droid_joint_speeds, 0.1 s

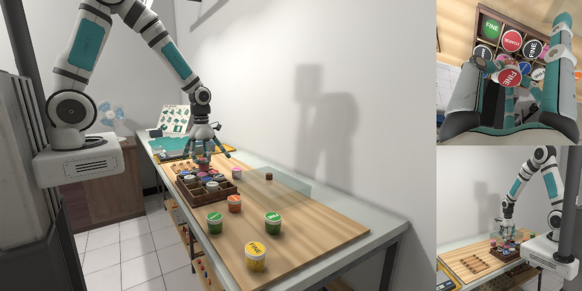R joints 0 16 128 1 35 126, 465 3 997, 0 0 -100, -59 -81 0, 41, tips 0 -28 146, 100 -33 140, 17 24 146, -16 23 146, -89 -29 145. Torso joints 760. Base. Camera 138 -745 1264, 45 85 -25, 88 -48 -4

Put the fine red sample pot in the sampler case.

[0.26, -0.26, 0.46, -0.05, -0.19, 0.02, 0.83, 0.000, 0.000, 0.000, 0.000, 0.000, 0.000, 0.000, 0.000, 0.000, 0.000, 0.000, 0.000, 0.000, 0.000, 0.000, 0.000, 0.000, 0.000, 0.00]
